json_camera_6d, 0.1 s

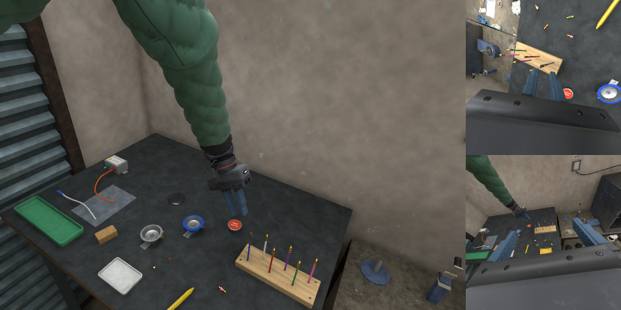R -25 122 117, 42 -14 90, 89 25 -38, 110. L 16 149 718, 30 93 21, -82 14 55, 22. Camera 727, 6 -84 -54
{"right": {"position": [-0.025, 0.122, 0.117], "rotation": [0.170, -0.957, -0.233, 0.891, 0.250, -0.379], "gripper": 0.110}, "left": {"position": [0.016, 0.149, 0.718], "rotation": [-0.483, 0.336, -0.808, -0.823, 0.140, 0.551], "gripper": 0.022}}

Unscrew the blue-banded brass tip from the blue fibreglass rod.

{"right": {"position": [-0.025, 0.122, 0.116], "rotation": [0.168, -0.958, -0.233, 0.891, 0.249, -0.380], "gripper": 0.110}, "left": {"position": [0.026, 0.158, 0.721], "rotation": [-0.439, 0.238, -0.866, -0.885, 0.054, 0.463], "gripper": 0.022}}
